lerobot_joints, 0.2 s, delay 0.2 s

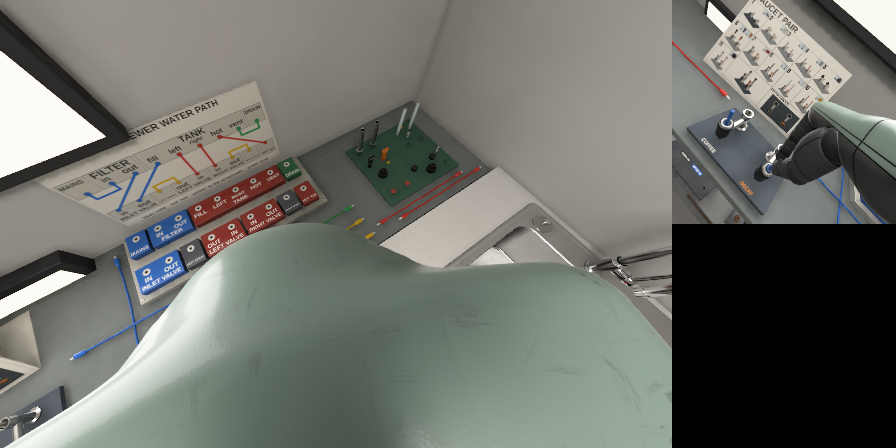R joints -99 54 52 -37 -89 64, 84 768 1031, 4 4 -100, 87 49 6, 0, tips 19 42 150, 22 63 150, 8 53 82, -13 49 73. Torso joints 684. Base. Camera 86 -20 1641, 38 -14 -91, -34 -94 0
{"j1.pos": -98.6, "j2.pos": 54.2, "j3.pos": 52.4, "j4.pos": -36.9, "j5.pos": -89.3, "j6.pos": 64.0, "grip.pos": 0, "thumb_x.pos": 19.1, "thumb_y.pos": 41.7, "thumb_z.pos": 149.8, "index_x.pos": 22.3, "index_y.pos": 62.5, "index_z.pos": 150.3, "middle_x.pos": 8.1, "middle_y.pos": 52.7, "middle_z.pos": 81.6, "ring_x.pos": -13.4, "ring_y.pos": 49.5, "ring_z.pos": 73.0, "t1.pos": 684.4, "forward.pos": 0.0, "left.pos": 0.0, "turn_left.pos": 0.0}

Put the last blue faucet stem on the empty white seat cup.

{"j1.pos": -98.6, "j2.pos": 53.9, "j3.pos": 51.3, "j4.pos": -36.9, "j5.pos": -88.2, "j6.pos": 64.8, "grip.pos": 0, "thumb_x.pos": 20.0, "thumb_y.pos": 49.4, "thumb_z.pos": 147.9, "index_x.pos": 22.6, "index_y.pos": 60.8, "index_z.pos": 149.2, "middle_x.pos": 8.1, "middle_y.pos": 52.7, "middle_z.pos": 81.7, "ring_x.pos": -13.4, "ring_y.pos": 49.5, "ring_z.pos": 73.2, "t1.pos": 684.4, "forward.pos": 0.0, "left.pos": 0.0, "turn_left.pos": 0.0}
